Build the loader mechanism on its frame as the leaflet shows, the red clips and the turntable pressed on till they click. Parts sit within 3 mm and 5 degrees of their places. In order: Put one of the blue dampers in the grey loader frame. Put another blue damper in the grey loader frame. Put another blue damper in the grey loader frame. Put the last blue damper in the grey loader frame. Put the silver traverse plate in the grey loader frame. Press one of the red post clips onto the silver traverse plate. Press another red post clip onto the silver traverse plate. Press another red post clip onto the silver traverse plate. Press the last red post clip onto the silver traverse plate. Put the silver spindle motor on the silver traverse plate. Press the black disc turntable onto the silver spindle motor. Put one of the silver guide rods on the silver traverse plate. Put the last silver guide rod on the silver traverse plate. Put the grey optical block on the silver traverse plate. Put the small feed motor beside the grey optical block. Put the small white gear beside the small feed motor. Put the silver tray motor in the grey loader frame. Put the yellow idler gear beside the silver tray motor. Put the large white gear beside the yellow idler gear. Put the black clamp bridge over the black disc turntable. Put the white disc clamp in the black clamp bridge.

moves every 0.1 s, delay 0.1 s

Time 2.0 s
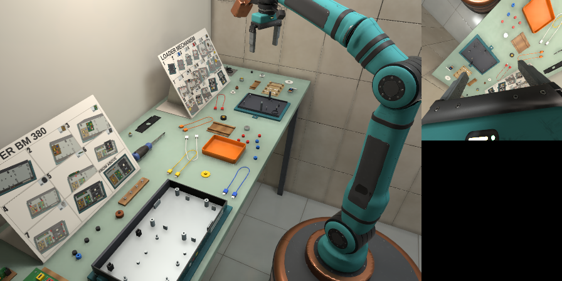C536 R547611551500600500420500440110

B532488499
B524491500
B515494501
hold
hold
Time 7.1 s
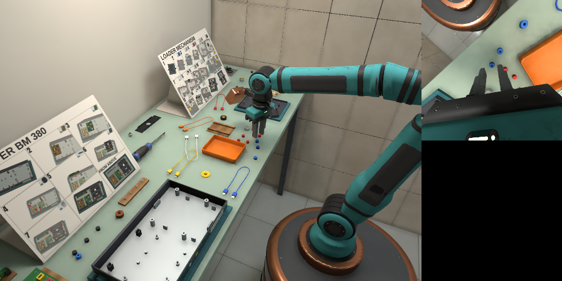C536 R544683506500600500422500437026

R501518499
R501511500
hold
hold
hold
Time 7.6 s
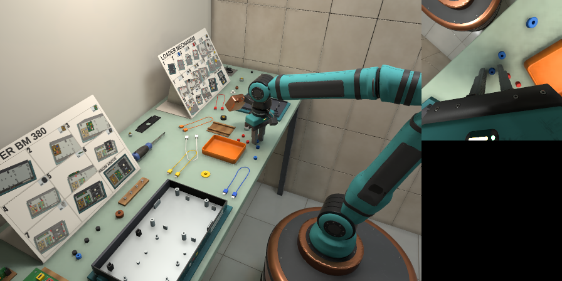C536 R544691506500600500422500437026

R500499499
hold
R500499499500500500474
hold
hold
hold
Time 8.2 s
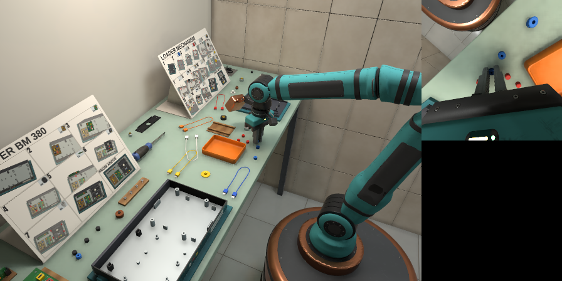C536 R544691506500600500422500437012

R501497499
R501491499
R502482500500499500500
R506471506500496500500
R514464514500493500500
R527467528500488500500
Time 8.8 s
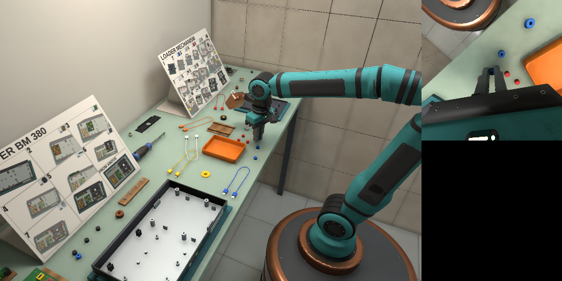C536 R544687506500600500423500437012

R540477541500484500500
R548486554500480500500
R550492563501477500500
R540493572501476499500
R527494579501475499500
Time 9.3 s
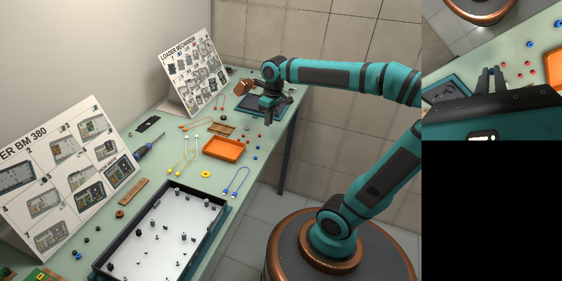C536 R557678522499600499437499422012

R512495584501476499500
R501498583501478499500
R496501573501482499500
R494505559501486499500
R496509539501491500500
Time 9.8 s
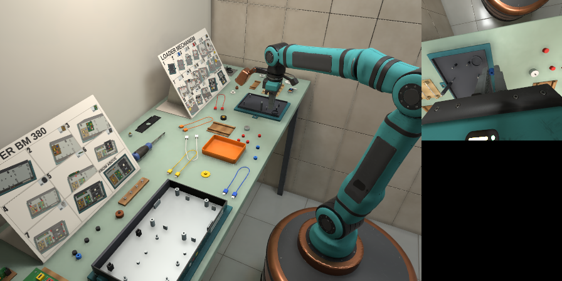C536 R562677552500600499464499407012

R497511522
R499509509
hold
hold
hold
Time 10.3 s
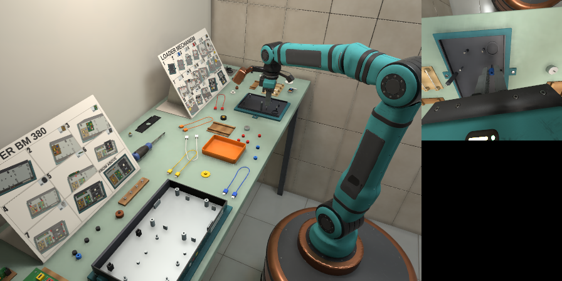C536 R561680562500600500471500404012

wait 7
R500501499
R500503499
R500505499
R500506499
R500507499
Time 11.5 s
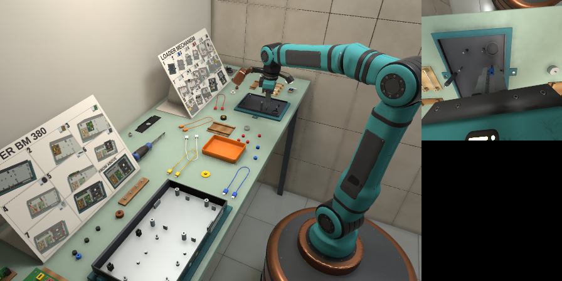C536 R560681562500600500471500404012

R500507499
R500507499
R501507499
R501507499
R501507499
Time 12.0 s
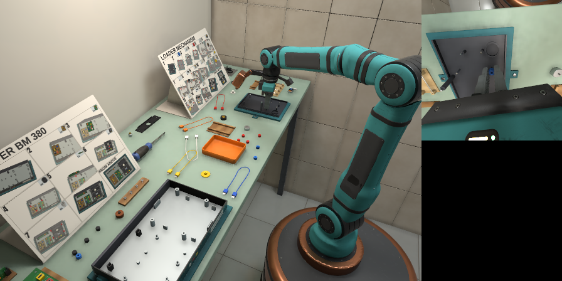C536 R560684562500600500471500404012

R500507499
R500507499
hold
hold
R501500499
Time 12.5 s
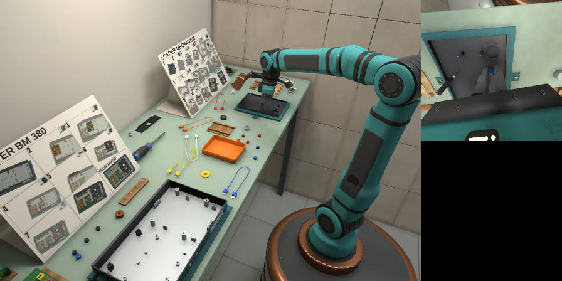C536 R560687562500600500471500404012

hold
hold
R501499499500500500515
R501499499500500500509
hold
hold
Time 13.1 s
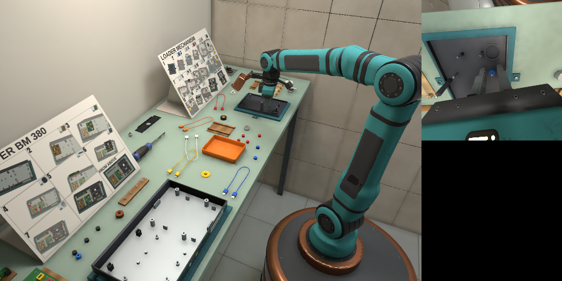C536 R560687562500600500471500404021

R500494499
R500486499
R502477491500501500500
R505472476500503500500
R508474456500506500500
R510481435500509500500
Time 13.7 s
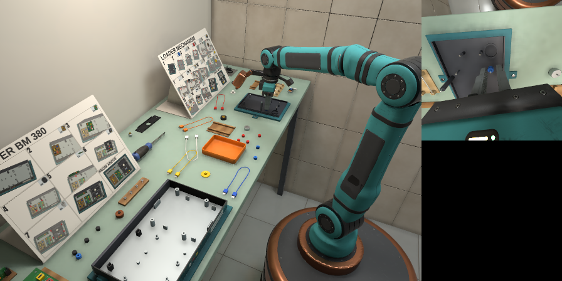C536 R561683560500600500470500405021

R508488420500511500500
R502493411500513500500
R492494410500513500500
R481495414499513500500
R470495420499513500500
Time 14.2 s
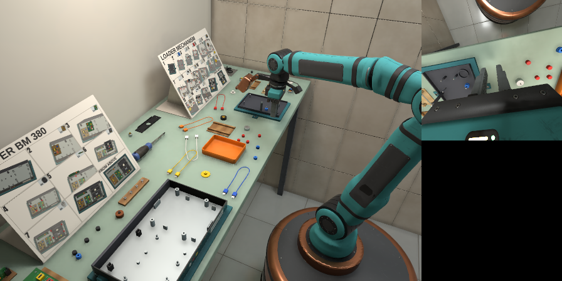C536 R563677532500600501457501410021

R461496427499512500500
R456498433499511500500
R457501442499509501500
R462505453499507501500
R473509468
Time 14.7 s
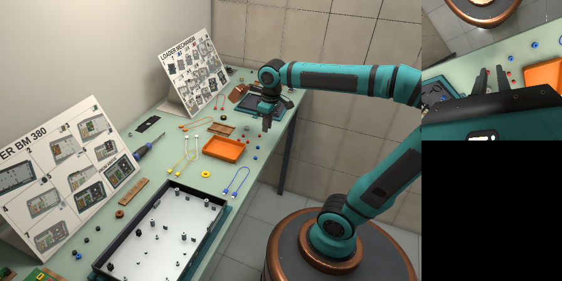C536 R550676504501600501444501417021

R485512482
R493510492
hold
hold
hold
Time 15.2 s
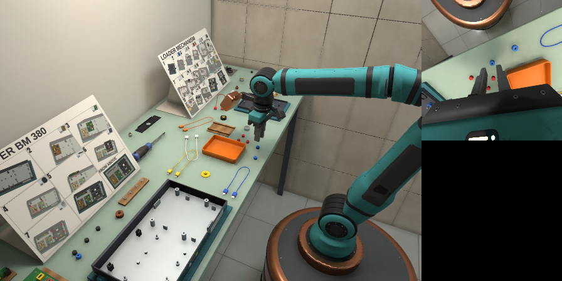C536 R543680496500600500441500420021

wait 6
R501506499500500500505
R501514499
R501522499
R501526499
R500524499
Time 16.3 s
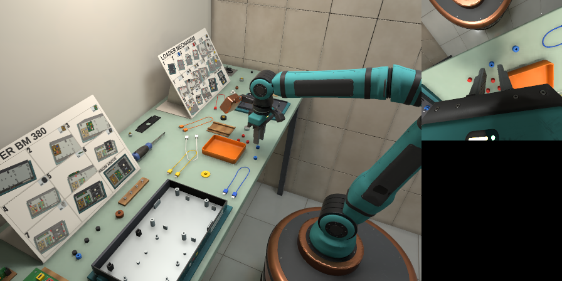C536 R543683496500600500441500420026

R500518499
R500511499
hold
hold
hold
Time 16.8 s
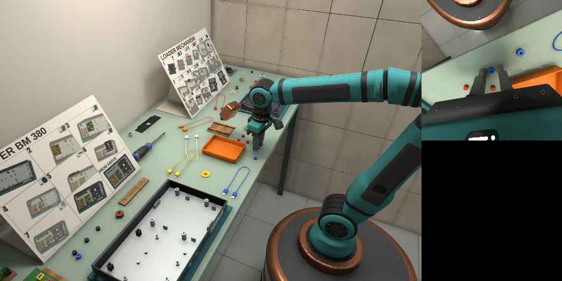C536 R543690496500600500441500420026

hold
R501499499500500500474
hold
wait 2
R501495500
R501488500
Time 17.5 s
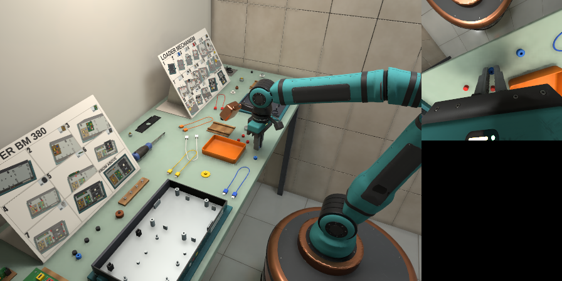C536 R543690496500600500441500420012

R502477504
R504467510
R508465524
R514472541
R519482558
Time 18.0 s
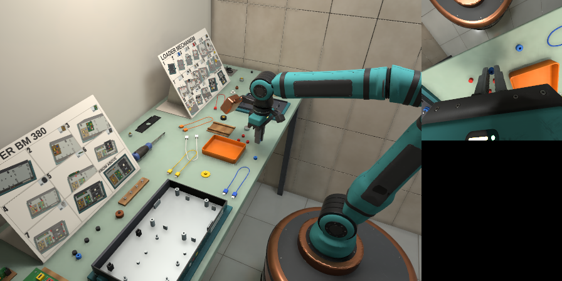C536 R544682498500600500441500419012

R524491570
R526495577
R528496581
R528496582
R529497582
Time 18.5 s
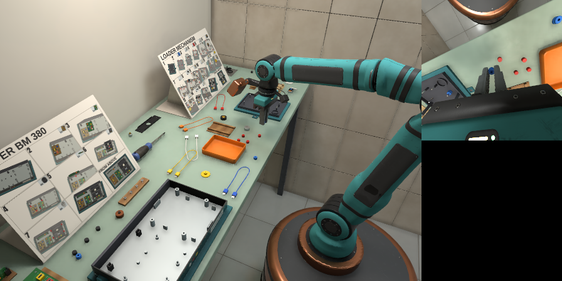C536 R551678524500600499441499420012

R529497582
R529497582
R528497581
R528498580
R525500573
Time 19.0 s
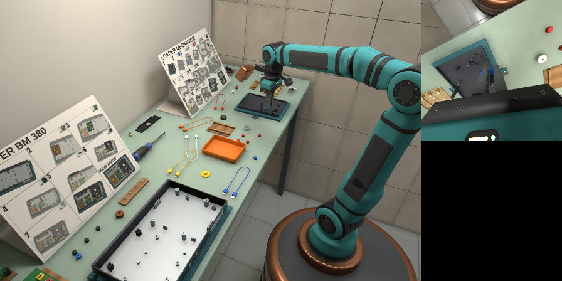C536 R561677555500600499441499420012

R522503562
R516506546
R510510527
R505510513
hold
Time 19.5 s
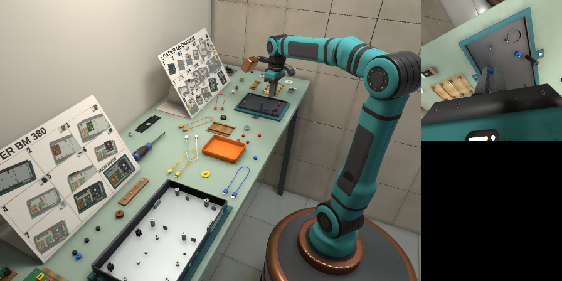C536 R568678578500600499441499420012

hold
hold
hold
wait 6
R500501500
R499503500
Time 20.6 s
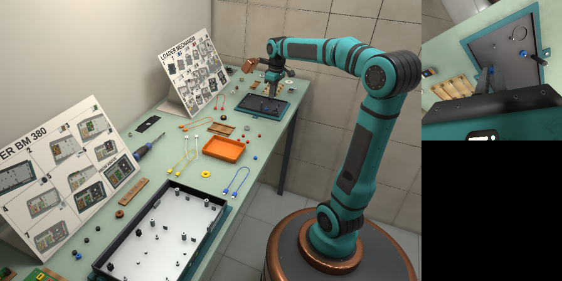C536 R569680579500600500441500420012

R499505500
R499506499
R500507499
R500507499
R500507499
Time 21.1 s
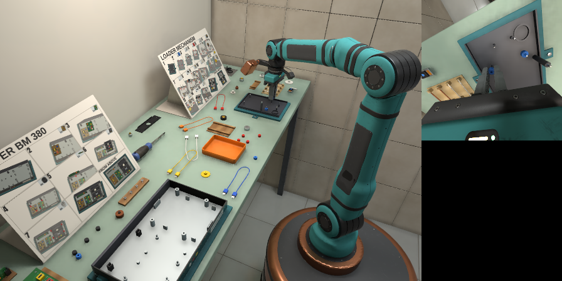C536 R568682579500600500441500420012

R500508499
R500510499
R500509499
R500507499
R500507499
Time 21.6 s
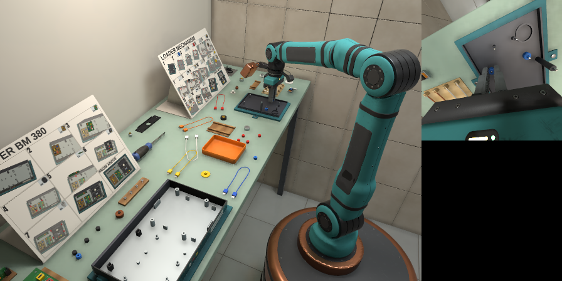C536 R568686579500600500441500420012

hold
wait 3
R500500499500501500514
hold
hold
hold
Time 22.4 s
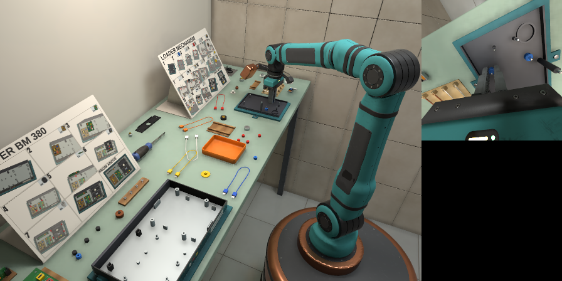C536 R568687579500600500440500420012

hold
hold
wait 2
R501494499
R500487499
R498479493500499500500
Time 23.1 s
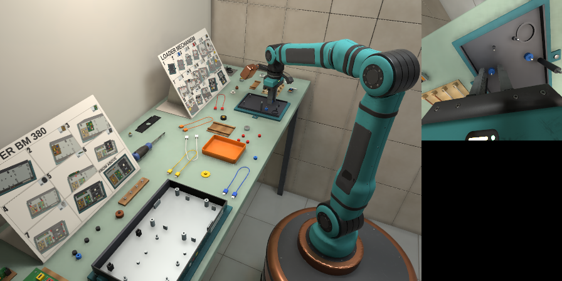C536 R568687579500600500440500420026

R495473483
R490474466500498500500
R484480446501498500500
R479488431501497500500
R476494422500497501500
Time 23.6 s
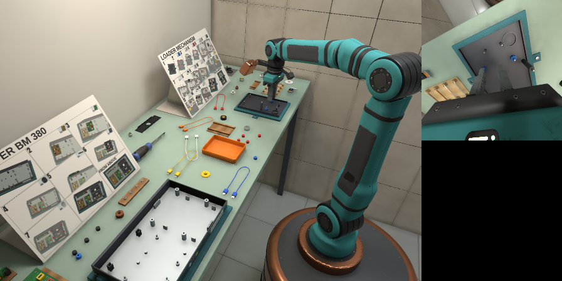C536 R566679572500600500441500419026

R475496419500496501500
R474497418499496501500
R474497417499496500500
R474497416499497500500
R474497416499497501500
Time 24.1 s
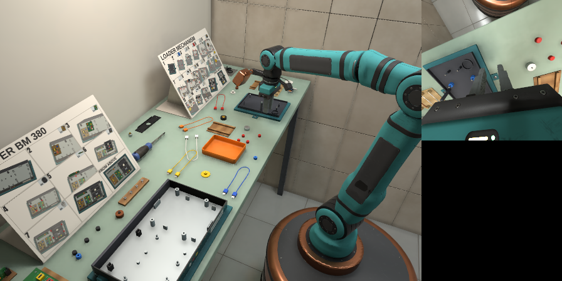C536 R557677541500600501445501416026

R475496416
R475497417499499501500
R475497417
R475498418
R475497419
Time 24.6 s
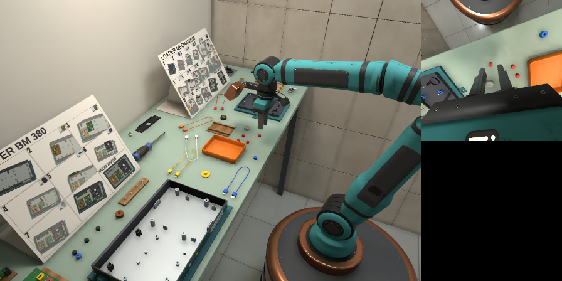C536 R548677510500600501447501415026

R478499426
R481503437
R487507454
R492511472
R496511486
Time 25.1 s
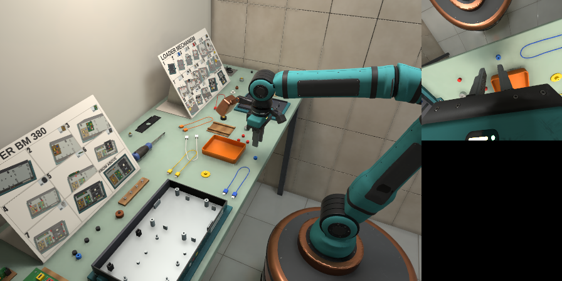C536 R540677483500600501447501415026

hold
hold
R500501499
hold
hold
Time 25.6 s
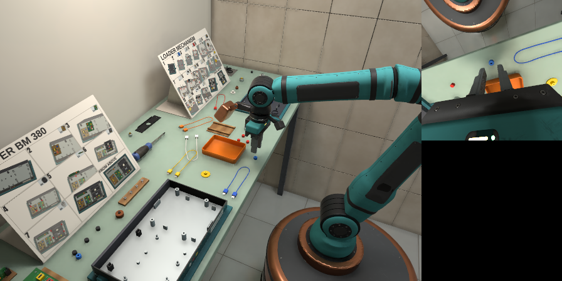C536 R539680480500600500447500415026

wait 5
R501506499
R501514499
R502522499
R502526499
R501523499
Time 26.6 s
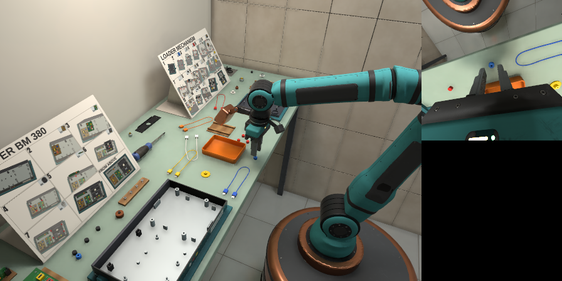C536 R539685480500600500447500415026

R501519499
hold
hold
hold
hold
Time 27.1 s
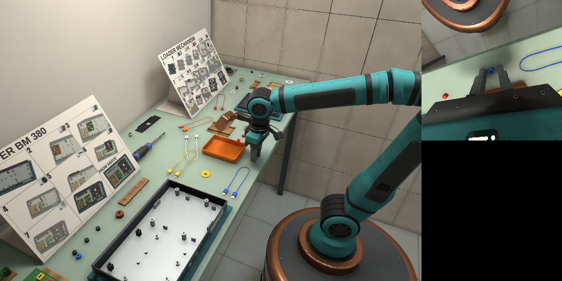C536 R539691480500600500447500415026

hold
R501500500500500500474
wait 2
R500499499
R500494499
R500486499
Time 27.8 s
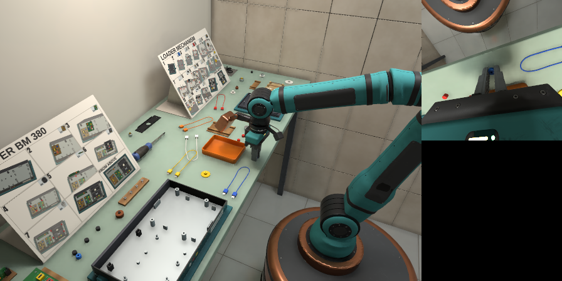C536 R539691480500600500447500415012

R501476504
R501465513
R500465530
R499472550
R499484568
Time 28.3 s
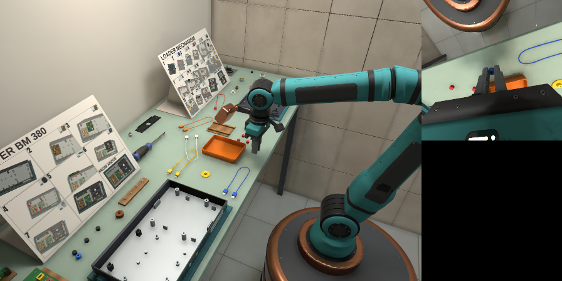C536 R539682483500600499447499415012

R499492581
R500496588
R500497591
R500497591
R500497592
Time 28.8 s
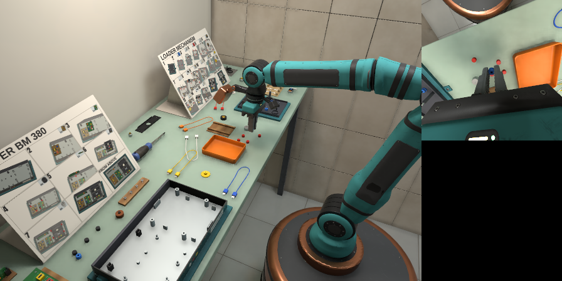C536 R538678512500600498447498415012

R500497592
R500497592
R500498591
R500498590
R500500583
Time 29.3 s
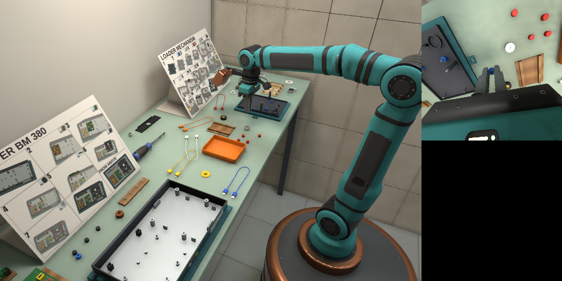C536 R537677547500600499447499415012

R500503572
R500507554
R500511533
R500511517
hold
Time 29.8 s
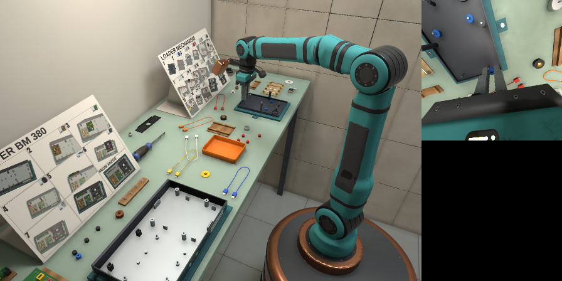C536 R536678573500600499447499415012

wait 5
R501499499
hold
hold
hold
R501501499
R501503499
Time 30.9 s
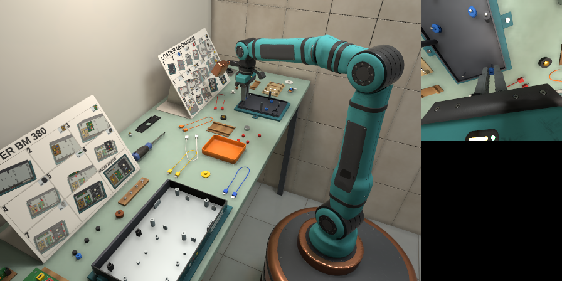C536 R536680574500600500447500415012

R501505499
R501507499
R501507499
R501507499
R500507499
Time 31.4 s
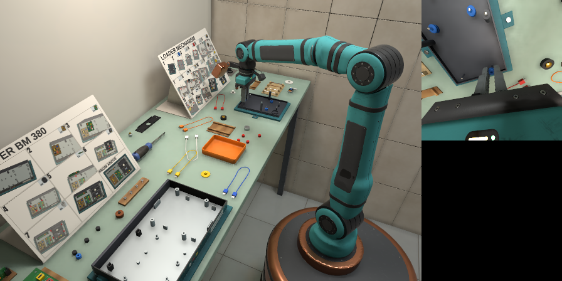C536 R536683574500600500447500415012

R500508499
R501510499
R501507499
R501506499
R501506499
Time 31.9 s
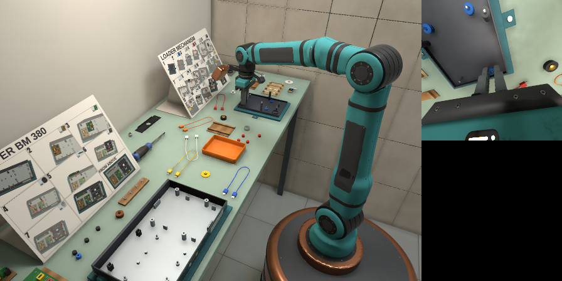C536 R536686574500600500447500415012

R501505499
hold
hold
hold
R501500499500500500514
hold
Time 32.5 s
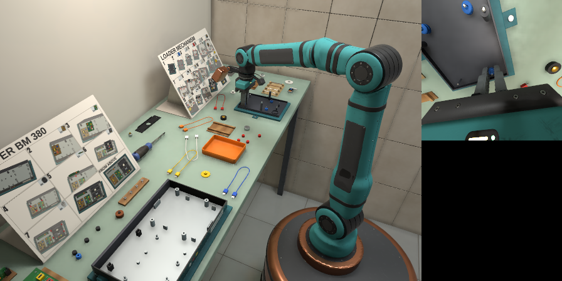C536 R536687574500600500447500415012

hold
hold
R500495499
R500487499
R496478494
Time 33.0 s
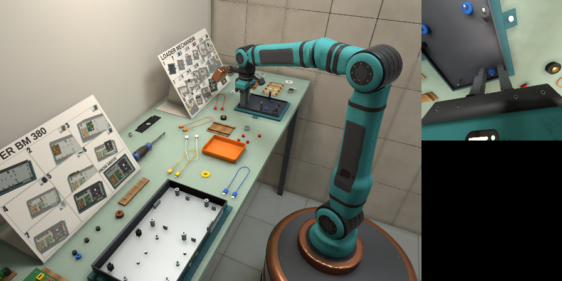C536 R536687574500600500447500415026

R490471484501499501500
R479472468
R468480450
R459489437501499501500
R453495429501499502500
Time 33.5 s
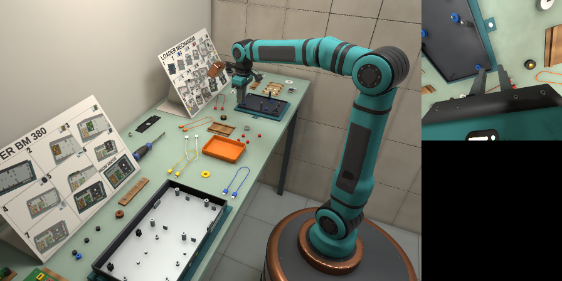C536 R530679564499600501448500415026

R451497426501499503500
R450498424
R451498424501499503500
R450498424501499503500
R450498424501499503500
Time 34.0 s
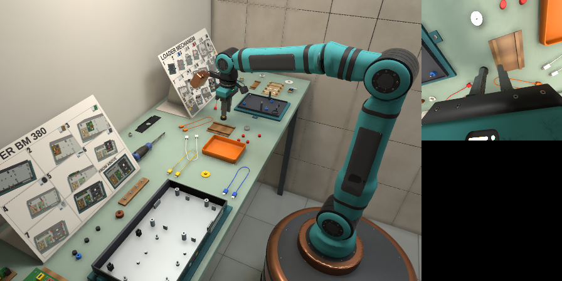C536 R512678536497600503449501414026

R450498424501499504500
R450499424
R451499424501499504500
R451499424
R450498424501499504500
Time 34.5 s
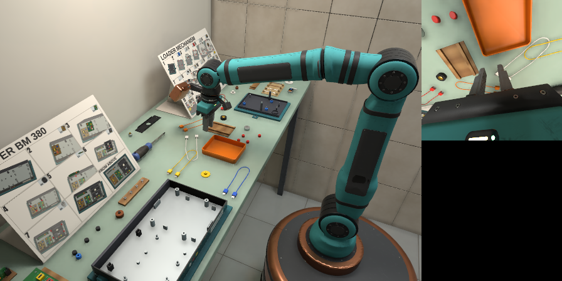C536 R493677507493600505450501413026

R450498424
R450498423501499504500
R450498424501499504500
R450498424501498504500
R450498424
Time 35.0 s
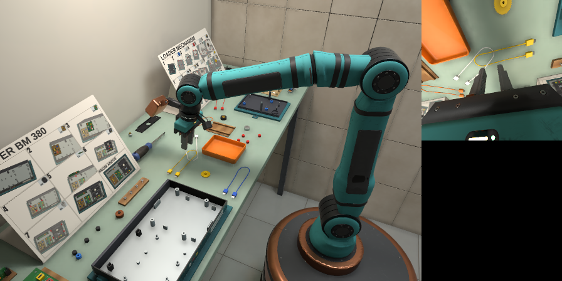C536 R474677478489599507451501413026

R450498424500499503500
R450498424501499503500
R450498424501499504500
R450498424501499504500
R450499424501499504500
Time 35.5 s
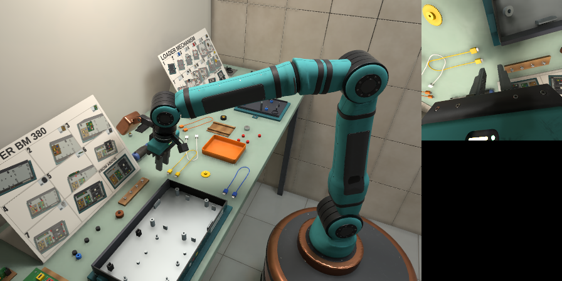C536 R455676449486599509452501412026

R450499424501499503500
R450498424501499503500
R450498424501499503500
R450498424500499503500
R451498424500499503500
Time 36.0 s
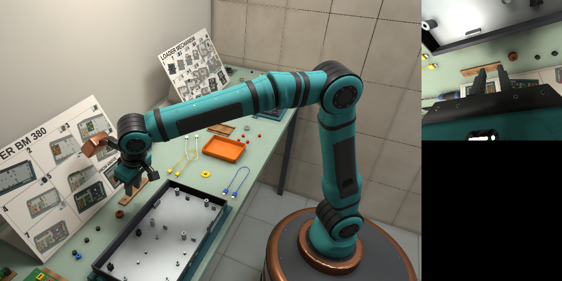C536 R437676420482598511453501412026

R451498424500499503500
R451498425501499503500
R451498425
R455500430501499502500
R461503438500499502500
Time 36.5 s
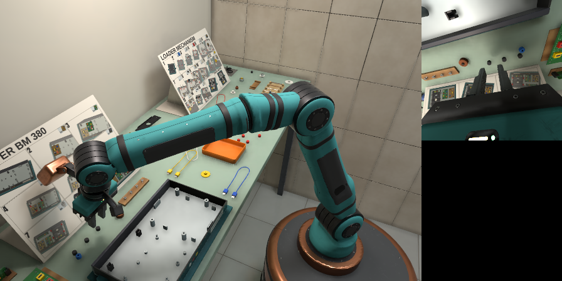C536 R418676391479597512454501411026

R471507453
R482510471
R491510485
R497507494
hold
